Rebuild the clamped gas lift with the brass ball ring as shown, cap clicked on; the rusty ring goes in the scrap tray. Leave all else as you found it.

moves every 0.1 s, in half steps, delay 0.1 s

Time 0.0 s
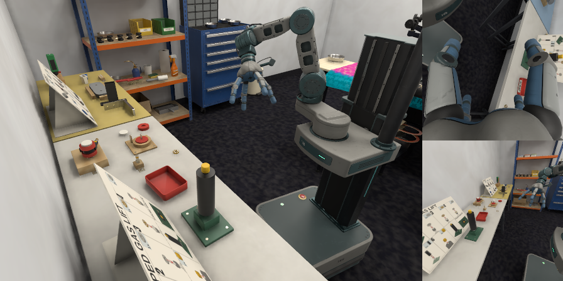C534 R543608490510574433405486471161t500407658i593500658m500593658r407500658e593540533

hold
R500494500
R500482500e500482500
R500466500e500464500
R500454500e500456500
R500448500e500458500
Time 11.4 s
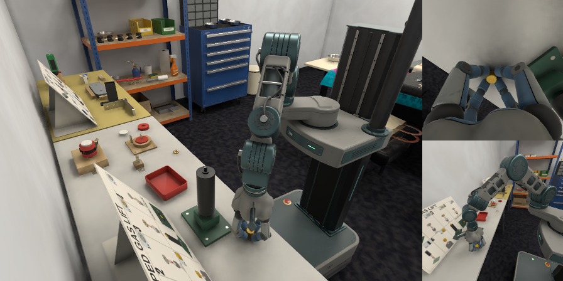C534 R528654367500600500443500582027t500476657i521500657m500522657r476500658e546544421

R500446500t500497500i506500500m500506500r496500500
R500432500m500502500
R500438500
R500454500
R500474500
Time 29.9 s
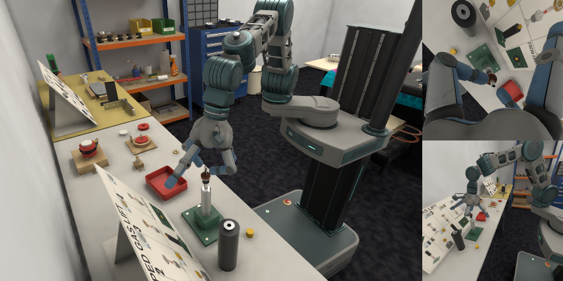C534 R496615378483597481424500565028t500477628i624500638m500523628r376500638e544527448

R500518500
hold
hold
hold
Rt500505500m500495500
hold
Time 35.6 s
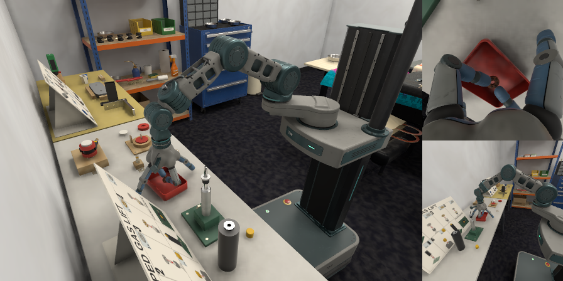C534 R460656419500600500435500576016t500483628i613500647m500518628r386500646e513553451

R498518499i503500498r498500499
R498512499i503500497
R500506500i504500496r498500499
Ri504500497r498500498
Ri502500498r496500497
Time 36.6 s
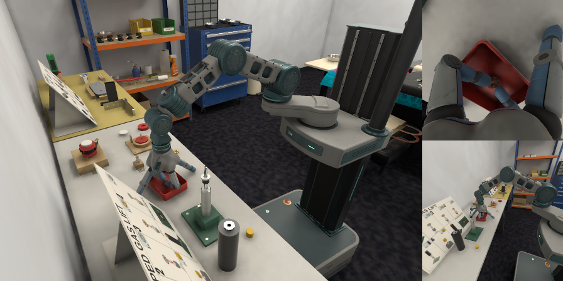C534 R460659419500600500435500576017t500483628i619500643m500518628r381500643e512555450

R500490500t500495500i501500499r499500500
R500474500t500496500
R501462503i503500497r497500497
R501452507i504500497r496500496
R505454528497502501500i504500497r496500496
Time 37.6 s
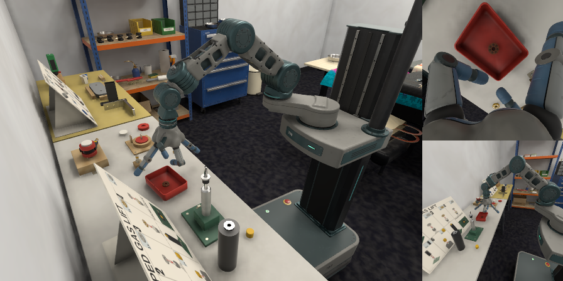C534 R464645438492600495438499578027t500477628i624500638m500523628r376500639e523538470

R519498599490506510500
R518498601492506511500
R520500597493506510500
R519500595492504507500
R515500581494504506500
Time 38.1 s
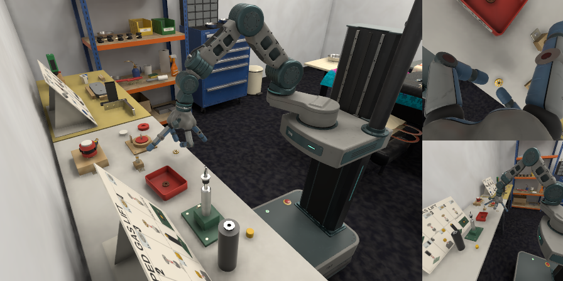C534 R469645466481597487442500582027t500477628i624500638m500523628r376500638e532532490

R511500560
R508500536499500502500
hold
hold
hold
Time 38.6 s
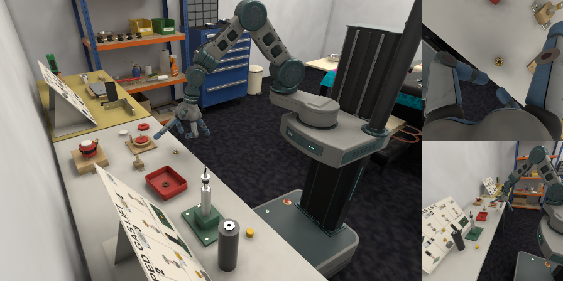C534 R471644475478597485443500582027t500477628i624500638m500523628r376500638e535530496

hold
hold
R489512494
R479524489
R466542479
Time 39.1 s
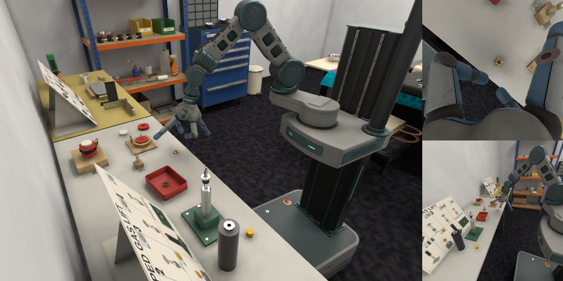C534 R469647474479597485443500582027t500477628i624500638m500523628r376500638e532532495

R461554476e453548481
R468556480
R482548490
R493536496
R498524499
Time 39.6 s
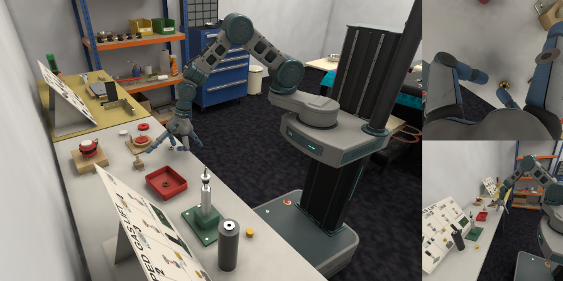C534 R462659470479597485443500582027t500477628i624500638m500523628r376500638e521543491

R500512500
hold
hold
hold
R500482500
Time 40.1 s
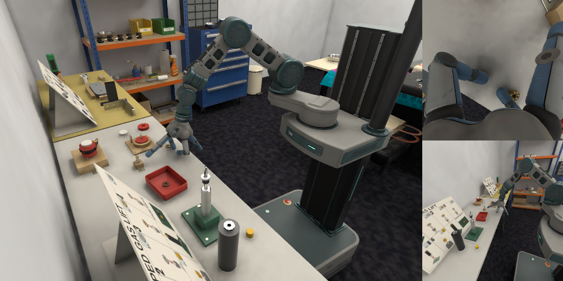C534 R462662470479597485443500582027t500477628i624500638m500523628r376500638e521544491

R499466502
R492464511
R479474523
R463490539
R455504549
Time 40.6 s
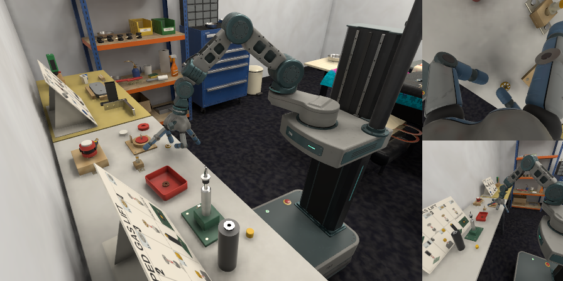C534 R456655476479597485443500582027t500477628i624500638m500523628r376500638e522541494

R462518541
R478528524
R490528510
R497524505
R500514500
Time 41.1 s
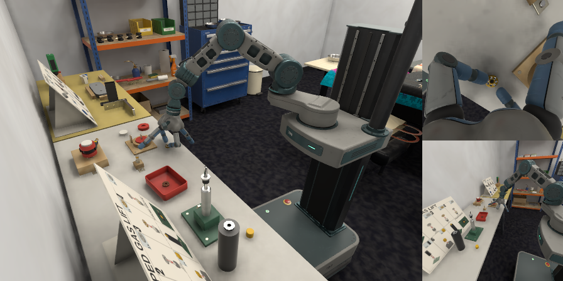C534 R452661481479597485443500582027t500477628i624500638m500523628r376500638e517548497

hold
hold
hold
Rt500505500m500495500
hold
Rt500505500m500495500
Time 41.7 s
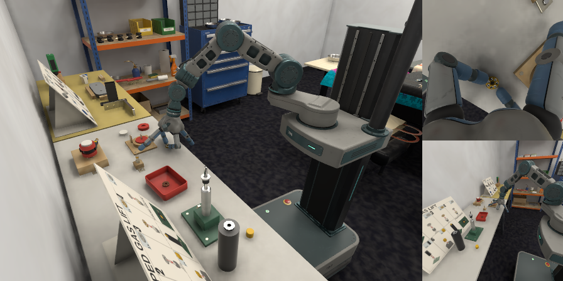C534 R452662481479597485443500582021t500480628i624500638m500520628r376500638e517548497

Rt500505500m500494500
Rt500501499m500499498
Rt500501498i498500502m500497497r504500503
Rt500501497i495500504r507500506
Rt500503498i494500506m500496498
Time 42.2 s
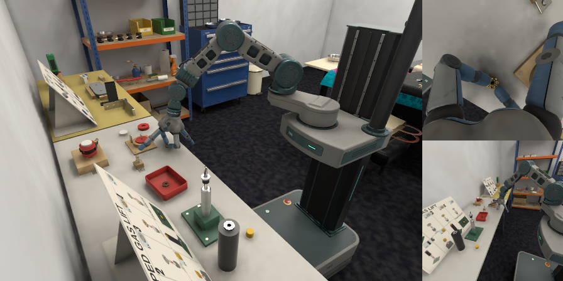C534 R452661481479597485443500582017t500482627i623500639m500518627r378500639e517548497

Ri494500505m500497498r506500505
Ri493500505m500496498r507500505
Ri493500505r507500505
R500500500i493500505m500495497r507500505
R500490500i493500505r507500505
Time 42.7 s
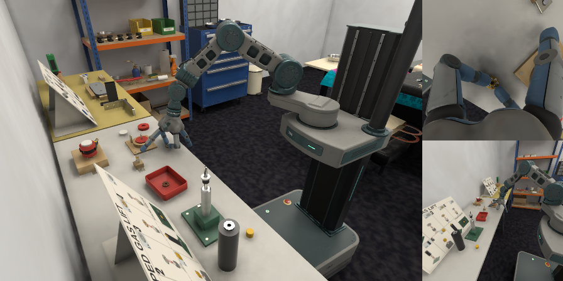C534 R452661481479597485443500582017t500482628i612500647m500518628r388500648e517548497

R500476500t500503497i493500505r507500505
R500460500i493500504r507500504
R500446500r506500503
R502424496500498500500
R503406490500496500500t500503498i496500502r505500502e539458503
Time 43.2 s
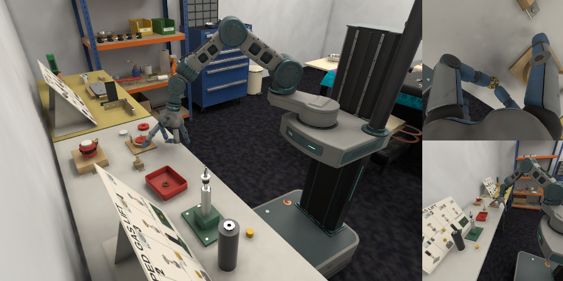C534 R452651481478597485443500582017t500482627i604500653m500518628r397500653e522540497

R508396481499494497500i495500502r505500502e543456501
R512396474499494497500e541458495
R514400462501494498500i496500502m500495495e542460489
R520406450500492500500
R526414439500492500500
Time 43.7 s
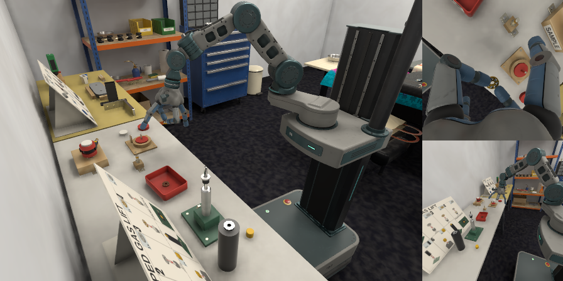C534 R455624474479597484439500579017t500482627i598500655m500518628r402500655e533529496

R529424429501492498500
R535438419501492498500
R539448412501492498500
R541460408498492499500
R541470404498492499500
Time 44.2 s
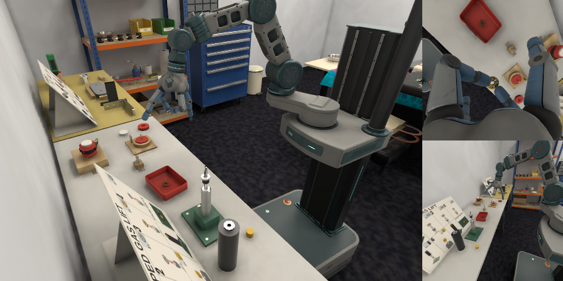C534 R464606453480597483433500574017t500482627i597500656m500518628r403500655e542523488

R542482402501492498500
R543488400501492498500
R544494399500492500500
R544498401500492500500e507504463
R544500401500492500500
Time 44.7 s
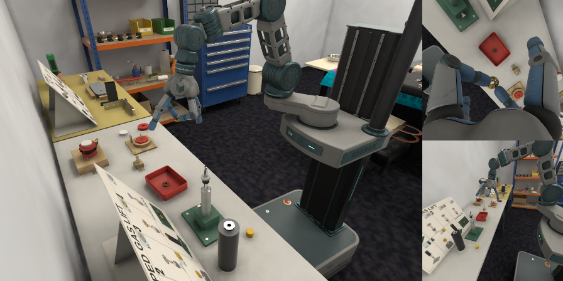C534 R475602426482597481428500569017t500482627i597500656m500518628r403500655e545522477

R544500403500492500500
R544500399498492499500
R543500400498492499500
R544502401499492502500
R544502403499494502500
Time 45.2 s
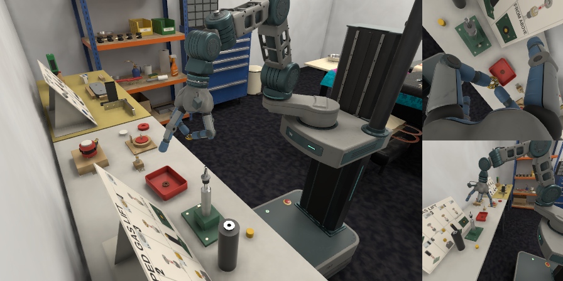C534 R487603399484597480423501564017t500482627i597500656m500518628r403500655e545523463

R542502407500496500500
R535506419500496500500
R524510443
R514510469
R507506488
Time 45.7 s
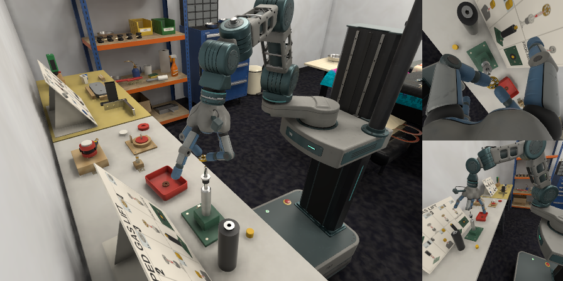C534 R496605379484597480421500561017t500482627i597500656m500518628r403500655e545525450

R502502496
hold
hold
hold
hold
R500506500
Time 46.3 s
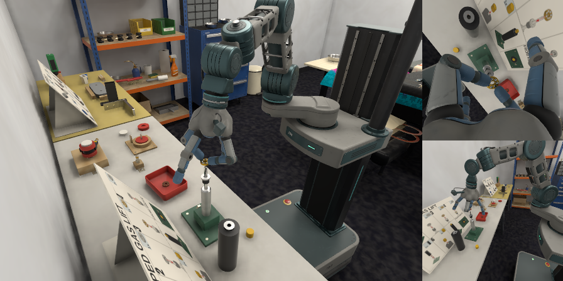C534 R496605378484597479421500561017t500482627i597500656m500518628r403500655e545525450

R500512500502500501500
R500514500504500502500
R501516498504500502500
R501518498504500502500
R500520500504500502500
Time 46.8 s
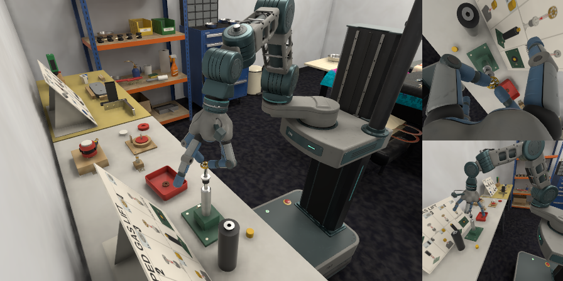C534 R496609378483597482421498561017t500482627i597500656m500518628r403500655e545526448

R500524500504500502500
R500528500504500502500
R500526500
R500518500e496508498
R500510500e498508504
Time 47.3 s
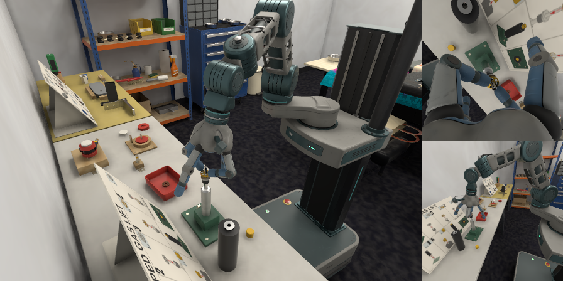C534 R496615378482597484421495561017t500482627i597500656m500518628r403500655e544528445

hold
R500500500
hold
Rt500502499m500496497
R500498500t500501500m500499499
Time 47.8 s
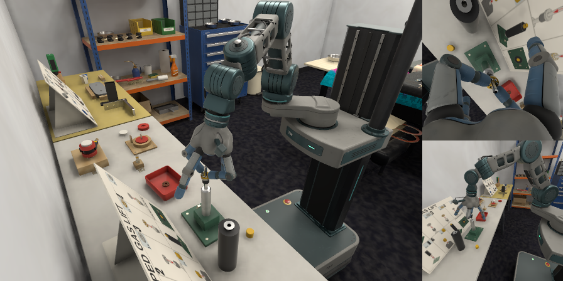C534 R496616378482597484421495561017t500482627i597500656m500518628r403500655e544528446

Rt500499500m500501500
R500498500t500497500m500504500
R500494500t500495500m500505500
R500482500t500496500i510500495r490500495
R500466500i517500490m500502500r485500492
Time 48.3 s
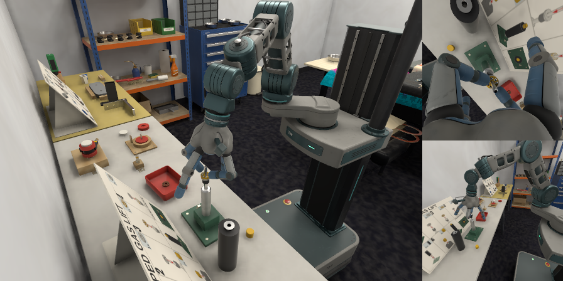C534 R496614378482597484421495561025t500478628i599500655m500522628r401500655e544528446

R500452500i521500487r481500489
R503446495i517500488r483500488
R511454476500496500500i511500491r488500490
R521470452498494499500i506500494r492500493
R533484427496490498500
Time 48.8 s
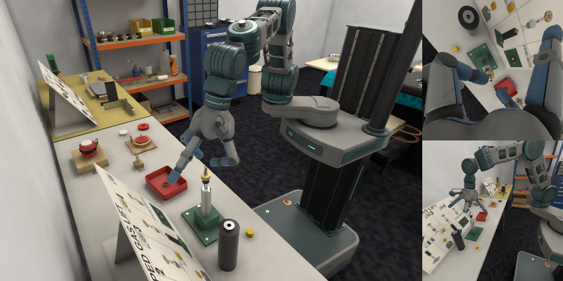C534 R499602372483597483420496559026t500477628i622500640m500522628r378500640e546526445

R540494410496486500500i502500498
R543508405496486500500
R541520408494486499500i501500499
R533540427494486499500
R523558449494488499500
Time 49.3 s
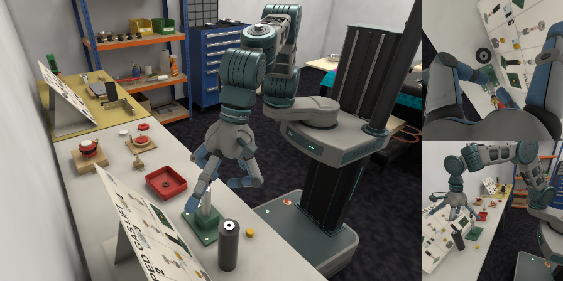C534 R508604350486596477413499550026t500477628i624500639m500522628r376500639e547531429

R512558474496492500500e493526483
R503548490
R500526500
hold
hold
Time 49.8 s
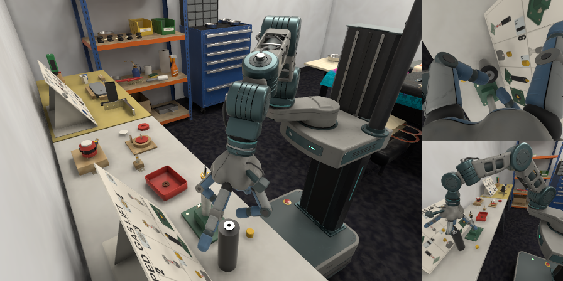C534 R511616345487596475411500545026t500477628i624500638m500522628r376500639e546535426

hold
R500514500
R500530500
R500538500
R500538500
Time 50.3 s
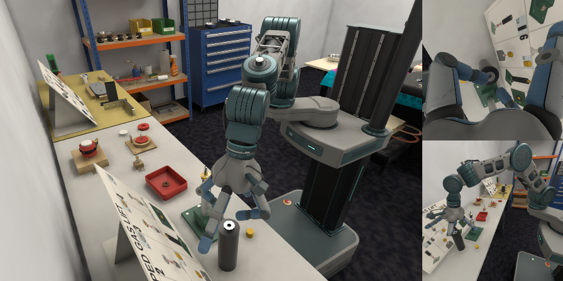C534 R511621345487596475411500545026t500477628i624500638m500522628r376500639e545537425

R500532500
R499524502
R499512502
hold
hold
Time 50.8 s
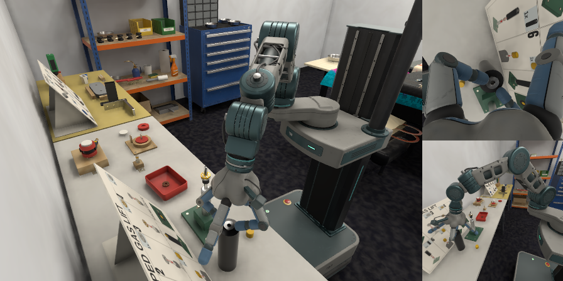C534 R511627345487596475411500545026t500477628i624500638m500522628r376500639e545538424

hold
Rt500505500m500495500
hold
Rt500505500m500495500
Rt500505500m500495500
Rt500501500m500497500
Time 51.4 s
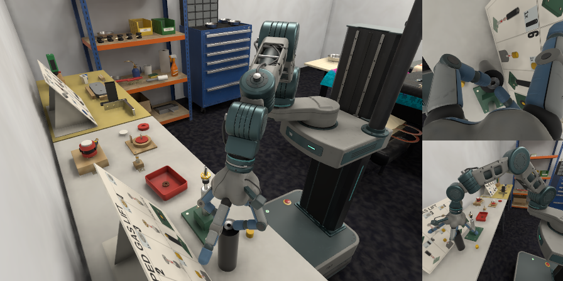C534 R511626345487596475411500545015t500483628i624500638m500517628r376500639e545538424

Rt500501499m500498498
Rt500501497i497500503m500497496r503500502
Ri495500505r505500505
Rt500503498i494500506m500496497r507500506
Ri494500505r507500505
Ri495500504m500497499r507500505
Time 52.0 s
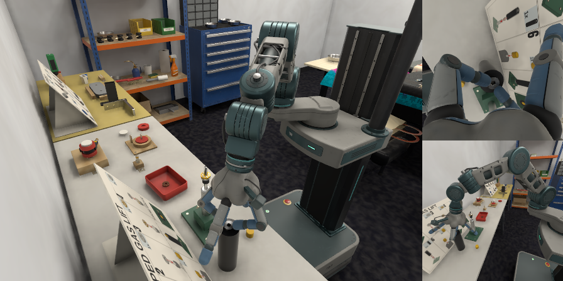C534 R510626345487596475411500545015t500483627i618500644m500517627r383500644e545538424

Rt500502499i497500502m500498499r505500504
Rr506500504
R500494500i498500501r504500502
R500484500i497500502r500500499
R500468500i496500503m500497498r500500499
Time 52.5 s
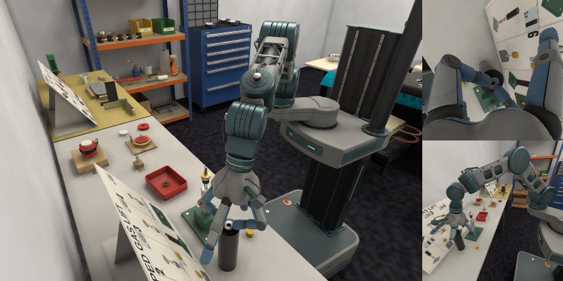C534 R510626345487596475411500545015t500483627i614500646m500517628r390500649e545538425

R500456500
R496442507500504500500
R492426519500510500500
R483426539500514500500
R475440559500516500500
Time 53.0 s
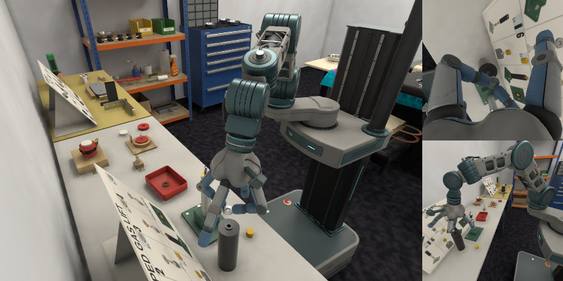C534 R509610348486596475413500550015t500483627i611500649m500517628r390500648e547531431

R465464577500518500500i499500501m500496497r500500501
R459482589500518500500i498500501r501500501
R460496590501516498500i499500500m500497498
R464504583503514499500i502500498
R472508564503510499500i500500499e495496543
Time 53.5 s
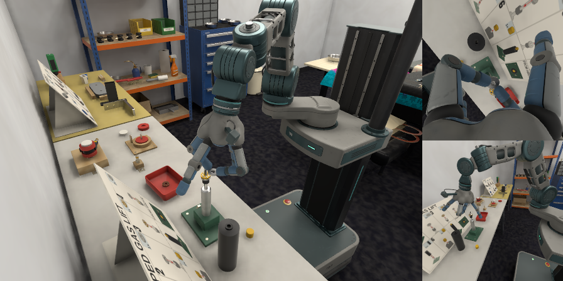C534 R500604370482596477422501563015t500483628i609500650m500517628r391500649e546525447

R484512539r499500500
R491512520i500500501
Ri501500500
R500502500
Ri502500498
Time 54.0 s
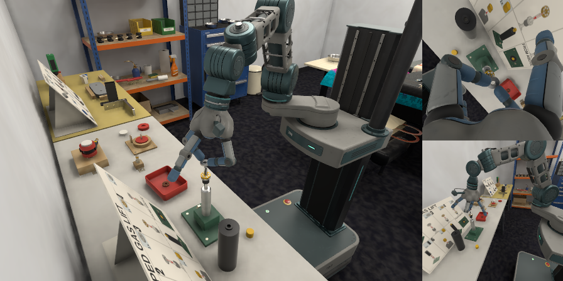C534 R496606378482596478424500565015t500483628i611500649m500517628r390500649e546525451

Ri505500496
R500502500
R503508499
R503512499502500501500i499500501
R500512500
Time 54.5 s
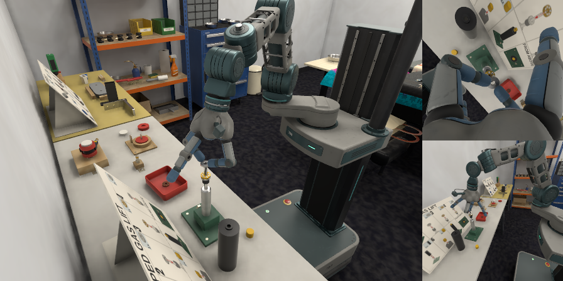C534 R497607378482596479424500565015t500483628i615500645m500517628r390500649e546526450

R500512500502500501500
R500514500504500502500i501500499r499500499
R500516500
R500522500i503500498
R499522502m500497497
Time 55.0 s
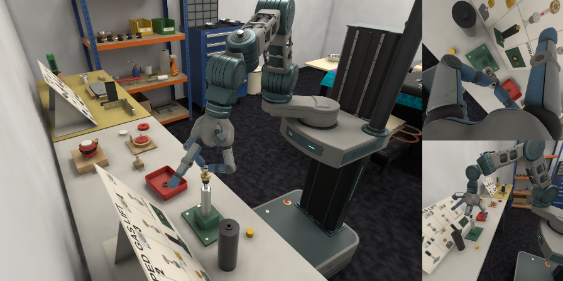C534 R497612378481596481424498565015t500483628i615500646m500517628r389500648e545527448

R500518500
R500512500
hold
hold
hold
Rt500501500m500498499
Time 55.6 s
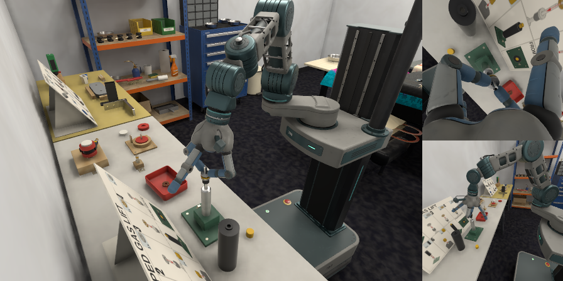C534 R496615378481596481424498565015t500483628i616500645m500517628r389500648e545527448

R500498500t500500499m500499500
Rt500498500m500502500
R500494500t500495500m500505500
R500480500t500489500i502500498m500511499r496500498
R501464498t500481510i505500496m500521514r492500494
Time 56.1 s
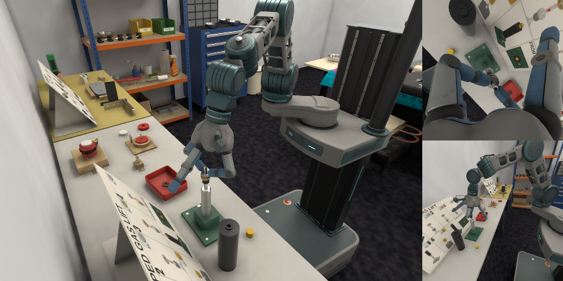C534 R496613378481596481424498565025t500478628i617500645m500522628r388500648e545527448

R502452496t500484514i506500495r490500493
R507450490496498503500i505500495r492500493
R521460470489494508500t500495506m500505505
R535474448480490512500i502500498r496500497
R540486435474486515500
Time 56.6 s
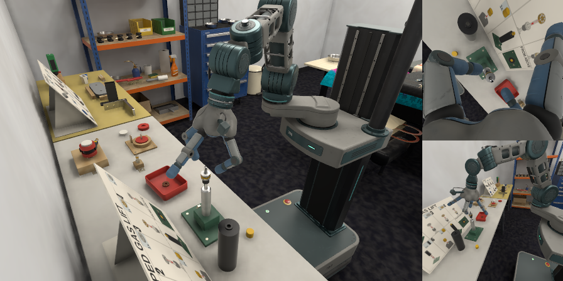C534 R499602373478594474422499563059t500461642i623500639m500539642r378500640e549524451

R540496435470484518500i501500499
R540504440470484518500
R539514441470484518500
R532534445470484518500
R528552453471484516500e503522486
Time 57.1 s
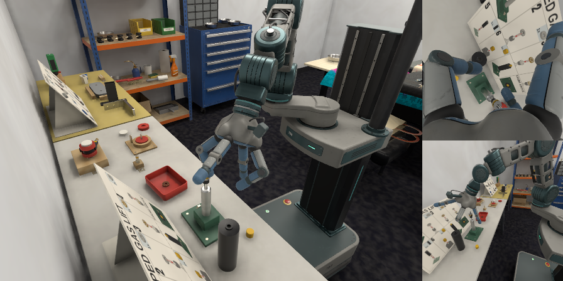C534 R510604354469577445413500550060t500460642i624500638m500539642r376500638e554524451

R519556474478488511500e499524486
R508550493487494507500e497520489
R501530498494498503500
hold
hold
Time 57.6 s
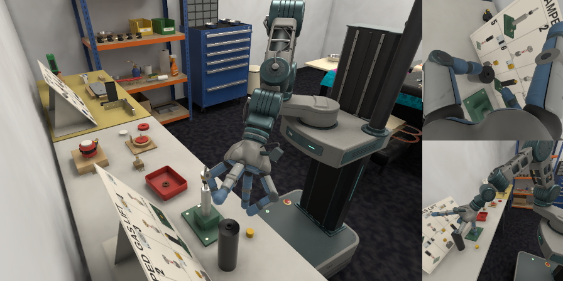C534 R513614349467569435411500545060t500460642i624500638m500539642r376500638e553528448

R499500502
hold
hold
R497514496
R494530490
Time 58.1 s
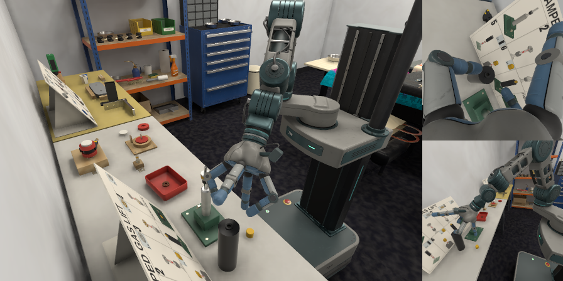C534 R512616349467569435411500545060t500460642i624500638m500539642r376500638e553528447

R490550481
R488562475
R489560478
R491548484
R492534489
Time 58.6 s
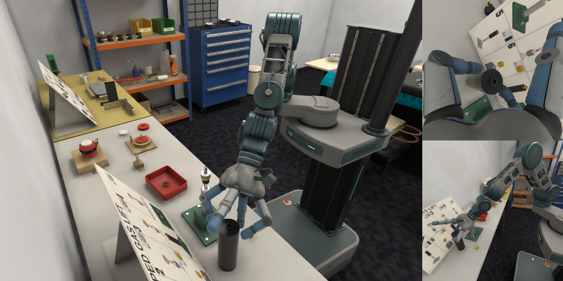C534 R510629344468569435411500545060t500460642i624500638m500539642r376500638e549536437

R496526491
R497516496
hold
R500498500
hold
Rt500504492m500495488
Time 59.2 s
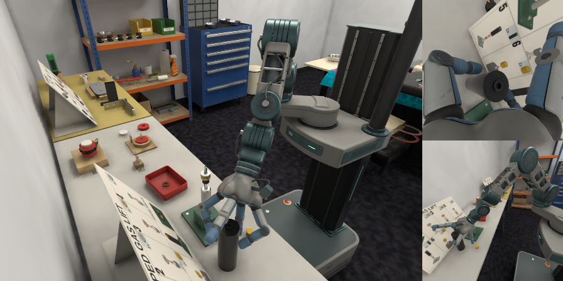C534 R509633343467569435411500545060t500460642i624500638m500539642r376500638e548538434

Rt500505488
Rt500505488m500496487
Rt500504493m500496493
Rt500499501m500496496
Rm500496499
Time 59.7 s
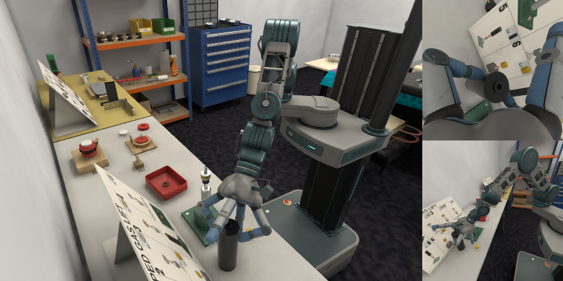C534 R509633343467569435411500545048t500466630i624500638m500533628r376500638e548538434

Rt500501499m500499500
Rt500506495i498500502m500496497r502500502
Rt500508493i494500505m500492494r506500505
Rt500507495i493500506m500491493r507500506
R500496500t500508495i493500506m500489492r507500506
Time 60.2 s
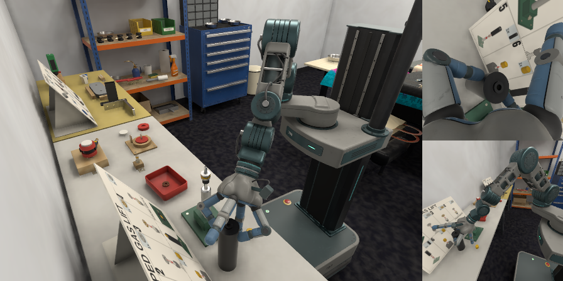C534 R509633343467569435411500545044t500468628i618500643m500531627r382500643e548538434

R500482500i493500505r507500505
R500464500i493500505r507500505
R502438501t500507496i493500505r507500505
R502418501i493500505r507500505
R500400500500504500500i493500505r507500505
